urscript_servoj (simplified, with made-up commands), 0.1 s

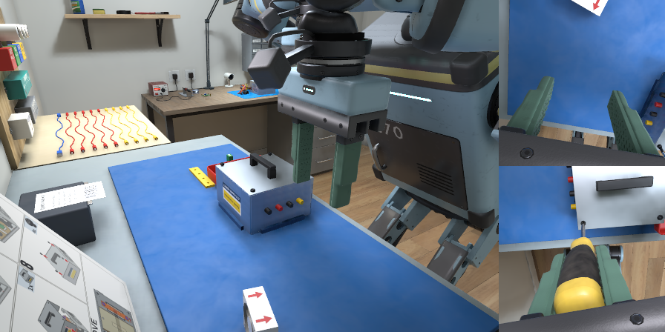R joints 148 9 -86 91 -63 96 75, 426 28 241, 2 2 -100, 16 -99 -1, 29. L joints 149 36 -103 83 -68 96 -133, 560 224 202, 0 -1 -100, 1 -100 1, 55. Torso joints 357. Base. Camera 779 472 365, -42 -81 -40, -88 47 -1
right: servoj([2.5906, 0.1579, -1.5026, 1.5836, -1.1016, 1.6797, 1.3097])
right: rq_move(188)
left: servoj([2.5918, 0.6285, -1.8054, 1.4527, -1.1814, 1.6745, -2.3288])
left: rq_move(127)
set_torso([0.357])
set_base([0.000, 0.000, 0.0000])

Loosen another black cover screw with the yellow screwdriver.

right: servoj([2.5300, 0.1566, -1.4341, 1.5863, -1.1514, 1.7283, 0.8224])
right: rq_move(255)
left: servoj([2.5931, 0.6267, -1.8046, 1.4495, -1.1807, 1.6762, -2.3298])
set_base([0.000, 0.000, 0.0001])
